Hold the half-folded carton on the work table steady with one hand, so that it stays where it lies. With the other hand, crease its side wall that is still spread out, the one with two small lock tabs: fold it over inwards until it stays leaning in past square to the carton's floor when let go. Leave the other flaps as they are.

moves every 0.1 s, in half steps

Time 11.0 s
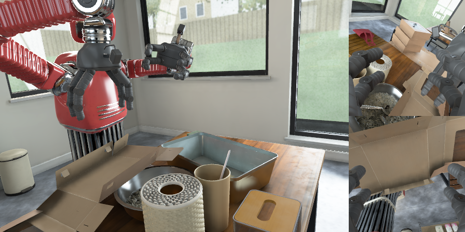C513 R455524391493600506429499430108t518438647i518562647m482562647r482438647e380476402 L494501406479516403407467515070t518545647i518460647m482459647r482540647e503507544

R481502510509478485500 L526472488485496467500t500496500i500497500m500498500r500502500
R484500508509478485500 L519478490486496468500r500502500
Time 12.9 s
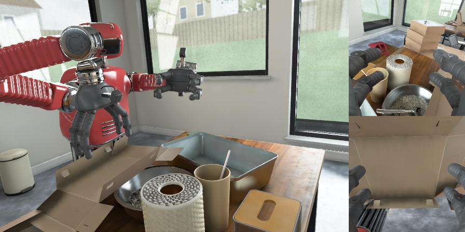C513 R453547393502599512441511420108t518438647i518562647m482562647r482438647e372500399 L500519403485511402402490514068t518542647i518458646m482458647r482542647e507528541

R498536501e501544497 L498536501e516538502
R497534499e502544496 L498534501e517538501
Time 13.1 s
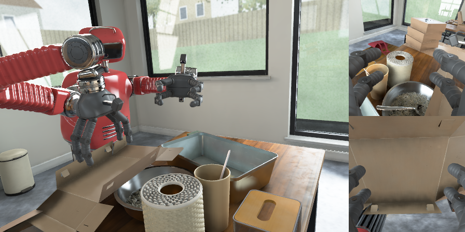C513 R453551393502599512441511420108t518438647i518562647m482562647r482438647e372505399 L500524403485511402402490514068t518542647i518458646m482458647r482542647e508532541

R497538499e502548496 L497536502e517540501
R498538501e501550494 L497536502e517542501
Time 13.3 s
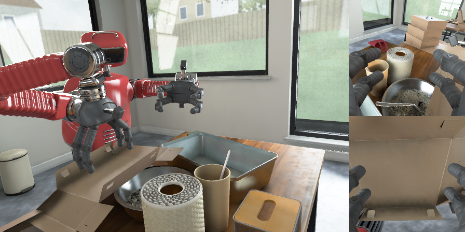C513 R453556393502599512441511420108t518438647i518562647m482562647r482438647e372511399 L500528403484511402402490514068t518542647i518458646m482458647r482542647e510537541

R497532502e502548496 L496532501e516540499
R497528502e501548497 L494526502e516540499
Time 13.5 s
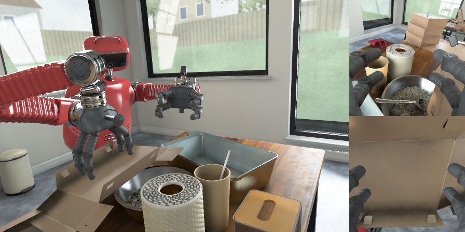C513 R452559393502599512441511420108t518438647i518562647m482562647r482438647e372516398 L499532403484511402402490514068t518542647i518458646m482458647r482542647e512541541

R497520502e501540497 L497518502e515536497
R497508502499500498500e498520501 L497506502499500498500e508526497
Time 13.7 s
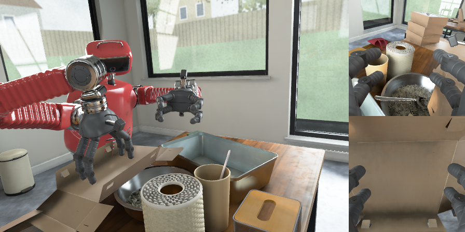C513 R452562393502599512441511420108t518438647i518562647m482562647r482438647e372521398 L499534403485511402402490514068t518542647i518458646m482458647r482542647e514545541

L497496502
hold
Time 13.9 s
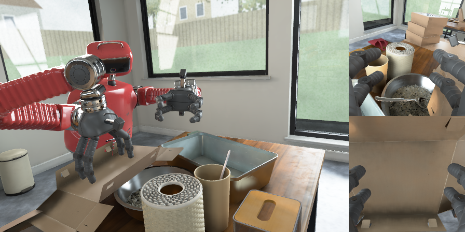C513 R452561393503599511441511420108t518438647i518562647m482562647r482438647e371521398 L499533403485510402402491515068t518542647i518458646m482458647r482542647e514546541

hold
L500502500
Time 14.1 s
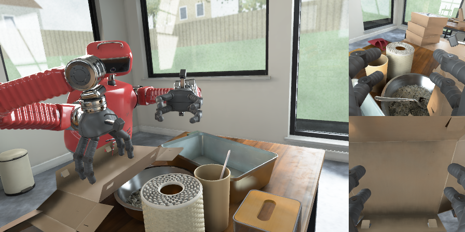C513 R452561393503599511441511420108t518438647i518562647m482562647r482438647e371521398 L499533403485510402402490514068t518542647i518458646m482458647r482542647e514546541

hold
R502504499
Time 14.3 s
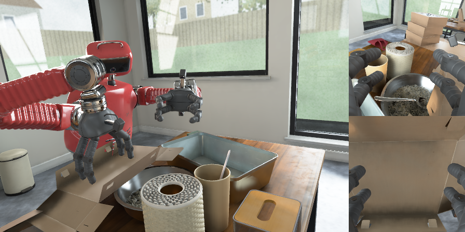C513 R452561393503599511441511420108t518438647i518562647m482562647r482438647e371521398 L499533403485510402402490514068t518542647i518458646m482458647r482542647e514546541

R508518494499500503500
R513524491
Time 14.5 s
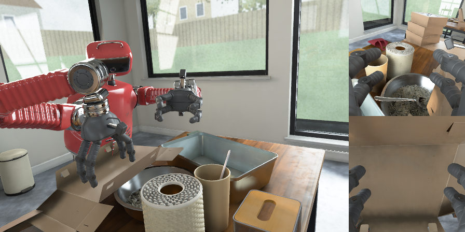C513 R453564392501599511441510420108t518438647i518562647m482562647r482438647e372520398 L499533403485510402402490514068t518542647i518458646m482458647r482542647e514546541

R517522489
R520518487
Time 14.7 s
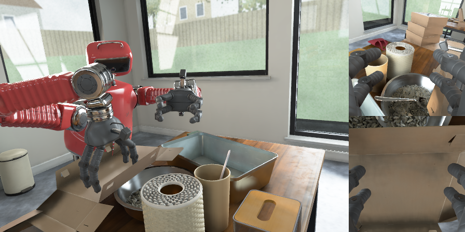C513 R455567391501599511440510420108t518438647i518562647m482562647r482438647e374519398 L499533403485510402402490514068t518542647i518458646m482458647r482542647e514546541

R520512487
R520504487501500497500
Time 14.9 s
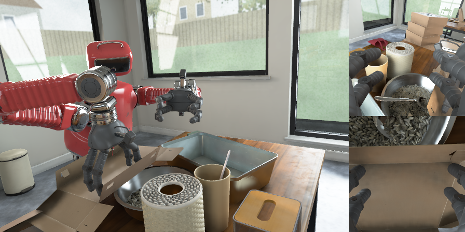C513 R458568389501599511441510420108t518438647i518562647m482562647r482438647e376517398 L499533403485510402402490514068t518542647i518458646m482458647r482542647e514546541

R520496487
R522492483502502496500
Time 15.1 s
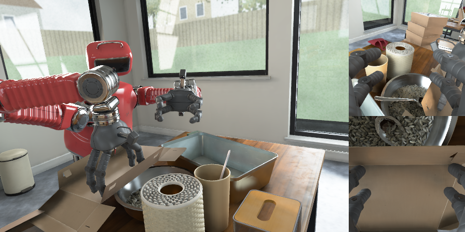C513 R460567388502599512441511420109t518438647i518562647m482562647r482438647e378516398 L499533403485510402402490514068t518542647i518458646m482458647r482542647e514546541

R526492481504504495500
R524492479503504493500
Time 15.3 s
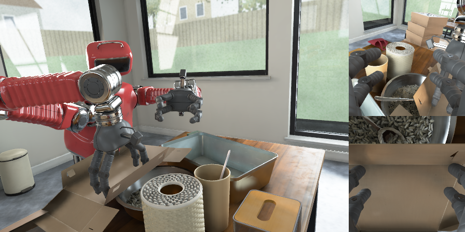C513 R463567385504599513439513422109t518438647i518562647m482562647r482438647e381514398 L499533403485510402402490514068t518542647i518458646m482458647r482542647e514546541

R526490481501504494500
R526490481501504494500
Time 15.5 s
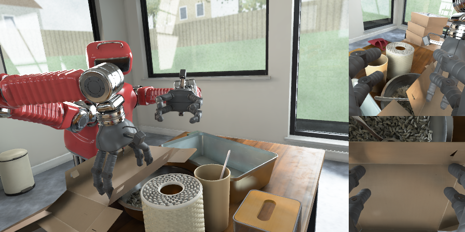C513 R466566383507599514438515423109t518438647i518562647m482562647r482438647e383513399 L499533403485510402402490514068t518542647i518458646m482458647r482542647e514546541

R522492483502504496500
R517494486502502496500
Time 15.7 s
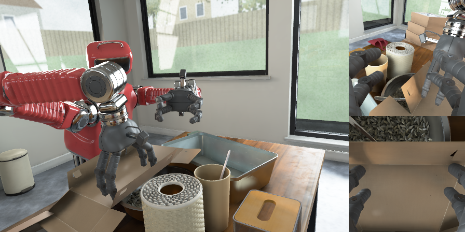C513 R469565381508599515438516424109t518438647i518562647m482562647r482438647e386511399 L499533403485510402402490514068t518542647i518458646m482458647r482542647e514546541

R513494491
R506496494
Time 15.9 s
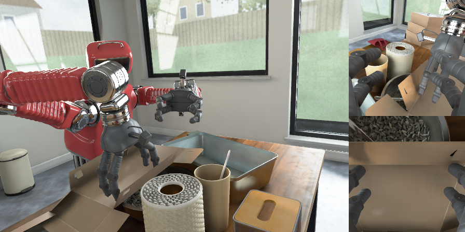C513 R470565380509599515438517424109t518438647i518562647m482562647r482438647e387511399 L499533403485510402402490514068t518542647i518458646m482458647r482542647e514546541

hold
hold
hold
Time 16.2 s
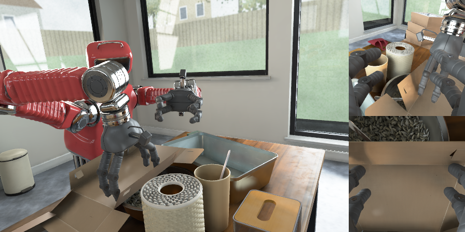C513 R470565380509599515438517424109t518438647i518562647m482562647r482438647e388511399 L499533403485510402402490514068t518542647i518458646m482458647r482542647e514546541

hold
Le502482503
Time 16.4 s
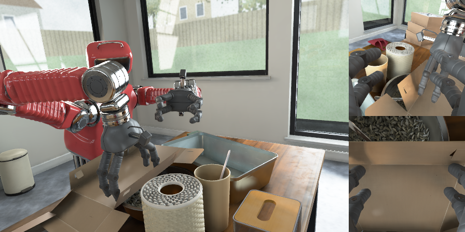C513 R470565380509599515438517424109t518438647i518562647m482562647r482438647e388511399 L499533403485510402402490514068t518542647i518458646m482458647r482542647e514546541

Le503468508
R497496502 Le502470506
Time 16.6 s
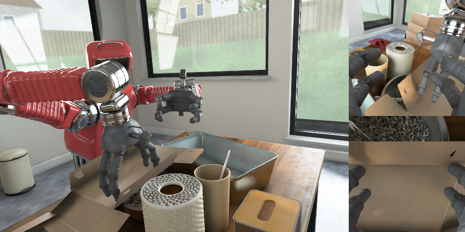C513 R470565380509599515438517424109t518438647i518562647m482562647r482438647e388511399 L499533403485510402402490514068t518542647i518458646m482458647r482542647e514543542

R491496508 L496500498
R481496515 L494506492499502503500
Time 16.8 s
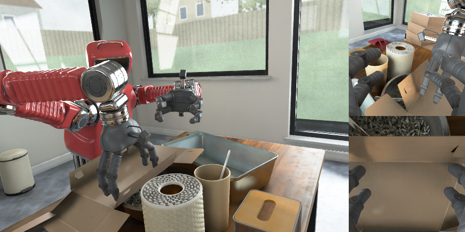C513 R470565381509599515438517424109t518438647i518562647m482562647r482438647e387511399 L499534403485510402402490514068t518542647i518458646m482458647r482542647e514541542

R469494525 L491506487499504503500
R460492534497500499500 L489508483499504503500
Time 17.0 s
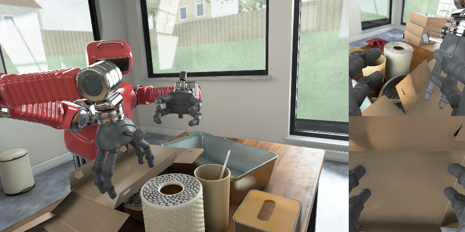C513 R465565384509599514438517424109t518438647i518562647m482562647r482438647e383513399 L498535401483510402402489516068t518542647i518458646m482458647r482542647e513543540

R455494537 L486514478499502503500
R453496538 L482516473498502504500
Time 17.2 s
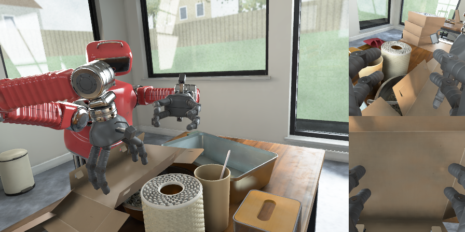C513 R461565388509599513438516423109t518438647i518562647m482562647r482438647e377516398 L496537399482509402402488517068t518542647i518458646m482458647r482542647e511545538

R457500536498498501500 L483518471
R463506534 L484518472499502503500
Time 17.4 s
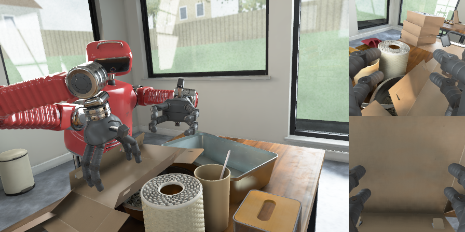C513 R457565391509599513438516423109t518438647i518562647m482562647r482438647e372521398 L495539396481509402402487518068t518542647i518458646m482458647r482542647e509548534

R471512529498498501500 L483518475499504503500
R477516523 L485520474499504503500
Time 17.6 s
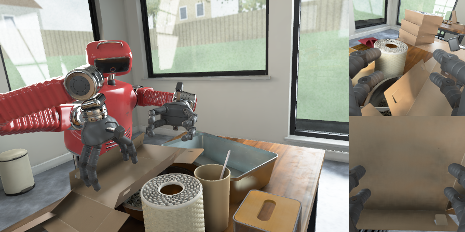C513 R453567395509599512439515422109t518438647i518562647m482562647r482438647e369527397 L493542392479508403403485520068t518542647i518458646m482458647r482542647e506551531

R484518515 L487518477498502504500
R492518510498500501500 L489514483
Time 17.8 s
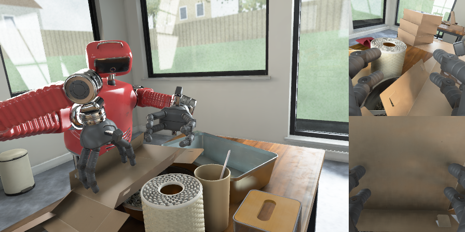C513 R452569396509599512439515422109t518438647i518562647m482562647r482438647e368532396 L491543390478507403403484520068t518542647i518458646m482458647r482542647e503554528

R499514506 L493510490498502501500
R499508503 L497504495e493506493
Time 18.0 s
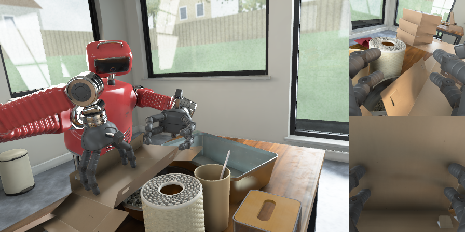C513 R452570397509599511439514422109t518438647i518563646m482562647r482438647e368534396 L491545389477506403404484521068t518542647i518458646m482458647r482542647e501556527

R498504501 L498502497e499498498
L500500500501500502500
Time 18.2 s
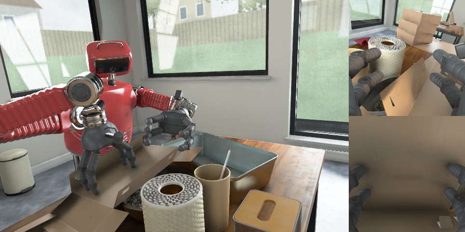C513 R452571397509599510439513422109t518438647i518563646m482562647r482438647e368534396 L491545389477507403404484522068t518542647i518458646m482458647r482542647e501556527

hold
hold
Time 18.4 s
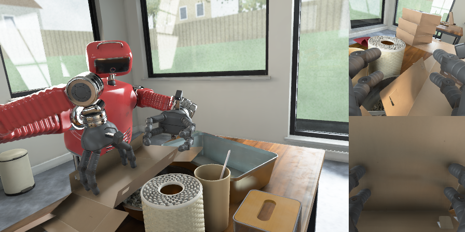C513 R452571397509599510439513422109t518438647i518563646m482562647r482438647e368535396 L491545389477507403404483522068t518542647i518458646m482458647r482542647e501556527

L501512502499504498500
L502526506496508498500
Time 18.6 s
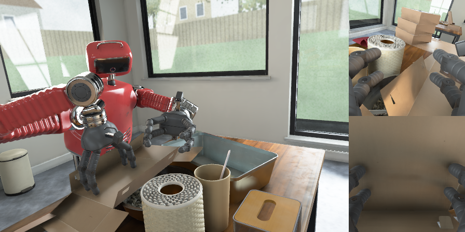C513 R452571397509599510439513422109t518438647i518563646m482562647r482438647e368534396 L491547389475506403404484524068t518542647i518458646m482458647r482542647e500557527

Rt500499499 L495526511
L484512515500502500500
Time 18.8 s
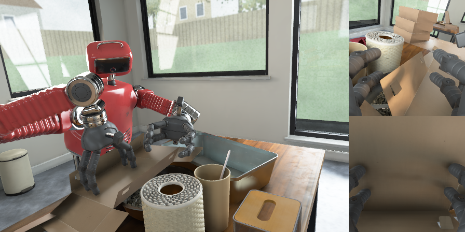C513 R452571397509599510439513422109t518437646i518563646m482562647r482438647e368535396 L490550390474505404405484525068t518542647i518458646m482458647r482542647e500562527

Ri500499501 L481498518501502502500
L481490518501504502500
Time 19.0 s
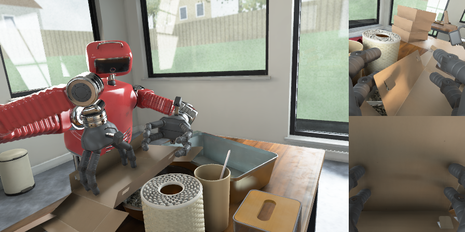C513 R452571397509599510439513422110t518437646i518563646m482562647r482438647e368534396 L488550392473506404405483526068t518542647i518458646m482458647r482542647e503562529

L479482519499508503500
L476478521499512506500
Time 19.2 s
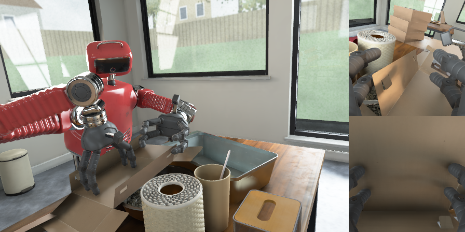C513 R452571397509599510439513422110t518437646i518563647m482562647r482438647e368534396 L486548395469505405406482529068t518542647i518458646m482457647r482542647e504561531

L473480525500514507500
Rt500500501 L471484529500514507500
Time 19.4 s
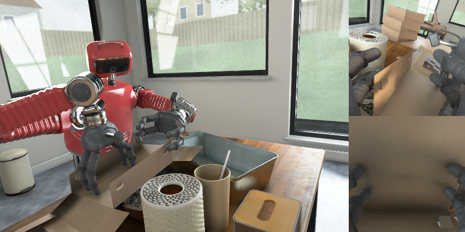C513 R452571397509599510439513422110t518437646i518563647m482562647r482438647e368535396 L484547397466504406408480533068t518542647i518458646m482457647r482542647e505562532

L470490532498514508500m500501499
L470498532500514507500
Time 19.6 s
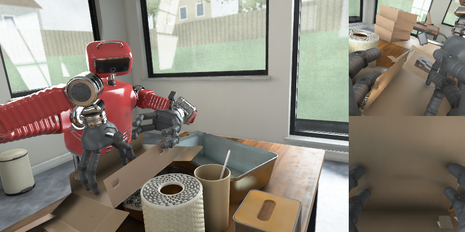C513 R452570397509599510439514422109t518437647i518562647m482562647r482438647e368535396 L480546401460503409411477539068t518542647i518458646m482456647r482542647e506565534

L474504529500514507500m500503499
L476508525500512507500
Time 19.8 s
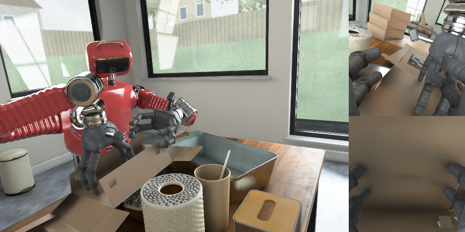C513 R452570397509599510439513422109t518437647i518562647m482562647r482438647e368535396 L477546404455501411413474543068t518542647i518458646m482457646r482542647e507567535

L483512521499510506500m500503500
L487510516499506503500
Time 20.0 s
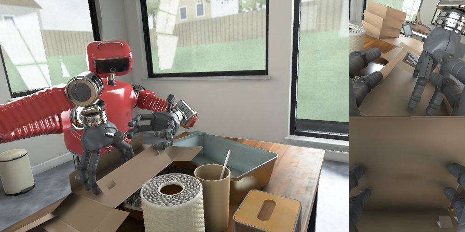C513 R452570397509599510439513422109t518437647i518562647m482562647r482438647e368535396 L475548406452500412415473546068t518542647i518458646m482457646r482542647e507570536

Rt500501500 L491506511
L494500506t500502500i500498500m500500501r500502500
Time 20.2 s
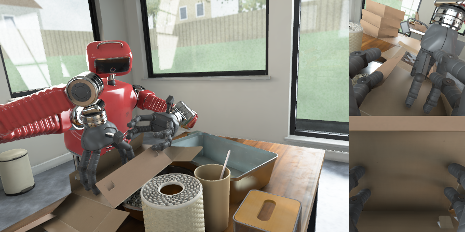C513 R452570397509599510439513422109t518437647i518562647m482562647r482438647e368535396 L475549407452500412415473546068t518542647i518458646m482458646r482542647e507572537

L501488497t500505500i500495500m500496501r500505500
Rt501500500 L506474491t500509499i500491500m500491500r500509500
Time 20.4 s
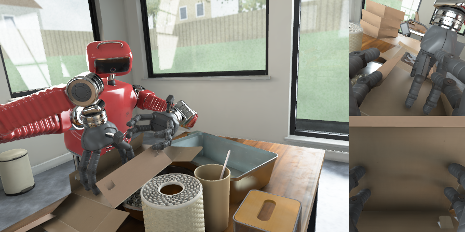C513 R452571397509599510439513422109t518437647i518563647m482562647r482438647e368534396 L475547407452500412416473546074t518545647i518455647m482455647r482545647e507571537

L513458491t500510500i500489500m500489500r500511500
R500502500 L518446495t500511500i500488500m500488500r500511500
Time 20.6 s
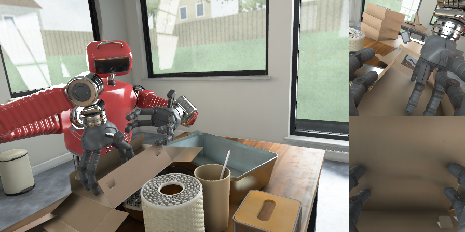C513 R452571397509599510439513422109t519437647i518563647m482562647r482438647e368534396 L476544406452500412416473546085t518550647i518450647m482450647r482550647e507568536

R497496499 L523438506t500511500i500489500m500488500r500511500
R497486499t500499500i500501500m500502500r500498500 L528434520t500511500i500489500m500489500r500511500
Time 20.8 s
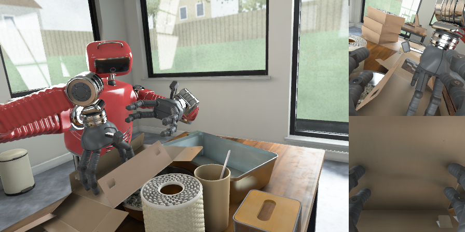C513 R452570397508599510439513422109t519437647i518562647m482562647r482438647e368534396 L478538406452501412416473546099t518558647i518443647m482443647r482557647e508564535

R494462499t500495500i500506500m500506500r500494500 L531434532500500500500t500512500i500489500m500489500r500512500
R490438499t500492500i500509500m500509500r500491500 L528438542t500512500i500489500m500489500r500512500
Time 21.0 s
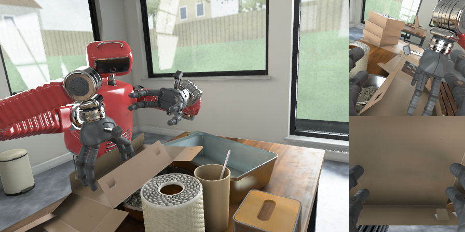C513 R452567397508599511439514422113t519436647i518564647m482564647r482436647e368532396 L482531410452501412416473546114t518565647i518436647m482436647r482564647e510560538

R484424498t500490500i500510500m500510500r500490500e498462508 L523450542i500490500m500490500r500510500
R481420500m500506500r500494500e497464509 L517462537t500504500
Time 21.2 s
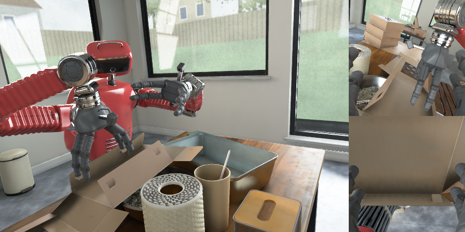C513 R450557396509599511439514422126t519427647i518573647m482573646r482427647e368528397 L486524415452501412416473546126t518573647i518427647m482427647r482574647e513557541

R482432505 L513472527r500502500
R484448505 L509480521t500501500
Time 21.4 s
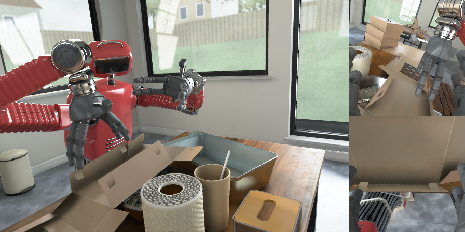C513 R448550397509599511439514422126t519425647i518574647m482574647r482426647e368524399 L487522418452501412416473546126t518574647i518426647m482425647r482574647e515556544

R491472504e496480508 L504490509
R496490501
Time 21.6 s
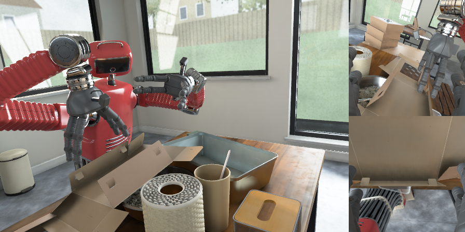C513 R447548397509599511439514422126t519425647i518574647m482574647r482426647e367522399 L488521419452501412416472546126t518574647i518426647m482425647r482574647e516556544

hold
hold
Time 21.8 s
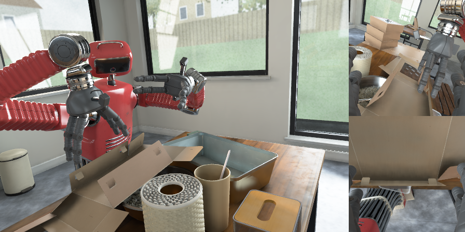C513 R447548397508599511439514422126t519425647i518574647m482574647r482426647e367521400 L488521419452501412416473546126t518574647i518426647m482425647r482574647e516556544

hold
hold
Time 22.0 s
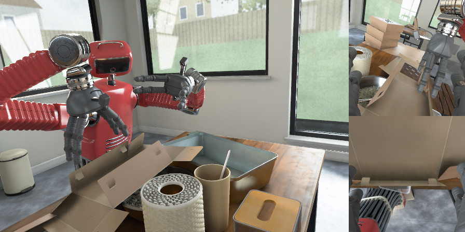C513 R447548397508599511439514422126t519425647i518574647m482574647r482426647e367521400 L488521419452501412416473546126t518574647i518426647m482426647r482574647e516556544

hold
hold
